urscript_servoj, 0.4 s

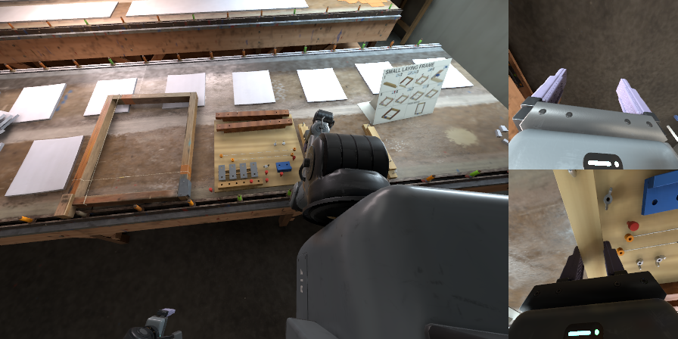R joints -2 7 101 90 4 -98 -28, -47 -675 856, 1 0 -100, 98 22 1, 38. L joints 9 -2 -15 77 -7 -86 22, 463 129 783, 0 0 -100, 0 100 0, 94. Torso joints 538. Base. Head -83 60. Camera 168 -66 1654, 6 -49 -87, -99 -12 0
servoj([-0.0290, 0.1298, 1.7584, 1.5698, 0.0763, -1.7026, -0.4800]) # right
rq_move(153) # right
servoj([0.1493, -0.0304, -0.2572, 1.3434, -0.1187, -1.4950, 0.3771]) # left
rq_move(0) # left
set_torso([0.538])
set_base([0.000, 0.000, 0.0000])
set_head([-1.4509, 1.0515])

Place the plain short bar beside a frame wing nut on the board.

servoj([-0.0323, 0.1331, 1.7565, 1.5526, 0.0755, -1.6934, -0.4795]) # right
rq_move(188) # right
